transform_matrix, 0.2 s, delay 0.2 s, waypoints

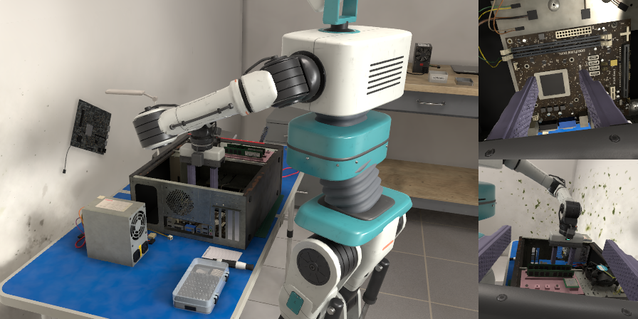R 450 -224 353, -24 97 0, 97 24 0, 128. L 410 149 82, 0 0 -100, -92 -40 0, 58. Base. Camera -555 1032 739, 63 -68 -38, -73 -68 1
right matrix: 0.001 0.972 -0.236 0.450 -0.001 0.236 0.972 -0.224 1.000 0.000 0.001 0.353; gripper: 0.128
left matrix: 0.398 -0.917 -0.005 0.410 -0.917 -0.398 0.003 0.149 -0.004 0.003 -1.000 0.082; gripper: 0.058
base: 0.000 0.000 0.000

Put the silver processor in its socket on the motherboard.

left matrix: 0.398 -0.917 0.000 0.410 -0.917 -0.398 0.003 0.140 -0.002 -0.001 -1.000 0.089
